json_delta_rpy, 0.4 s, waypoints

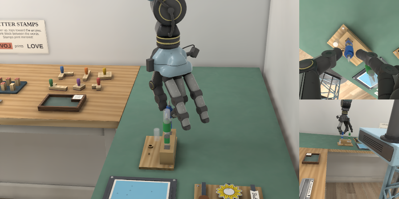R 695 152 129, 0 0 -100, 49 -87 0, 28, tips 0 -27 176, 30 113 166, 0 25 178, -30 113 166. Camera 572 -835 630, 7 90 -43, 100 -9 -3

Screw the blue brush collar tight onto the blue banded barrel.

{"arm": {"position": {"x": 0.6, "y": -0.6, "z": 2.2}, "rotation": {"roll": 0.0, "pitch": 0.0, "yaw": 5.0}, "thumb": {"thumb_x": 0.0, "thumb_y": 0.2, "thumb_z": 0.0}, "index": {"index_x": 0.0, "index_y": 11.5, "index_z": -8.2}, "middle": {"middle_x": 0.0, "middle_y": 0.2, "middle_z": -0.1}, "ring": {"ring_x": 0.0, "ring_y": 11.0, "ring_z": -8.3}}}
